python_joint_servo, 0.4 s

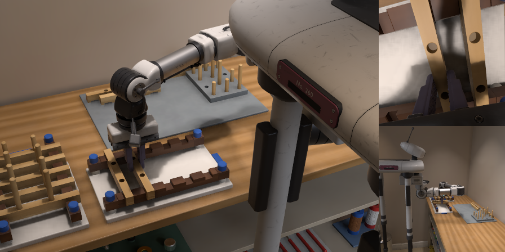R joints 14 93 -91 125 -87 88 -69, 500 295 56, 0 -1 -100, 1 100 -1, 17. Torso joints 653. Base. Camera -467 563 855, 76 -32 -57, -39 -92 0
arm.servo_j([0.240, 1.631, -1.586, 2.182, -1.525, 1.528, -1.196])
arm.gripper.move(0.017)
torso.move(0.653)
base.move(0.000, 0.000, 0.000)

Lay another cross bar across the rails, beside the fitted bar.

arm.servo_j([0.240, 1.631, -1.588, 2.182, -1.526, 1.527, -1.196])
arm.gripper.move(0.036)
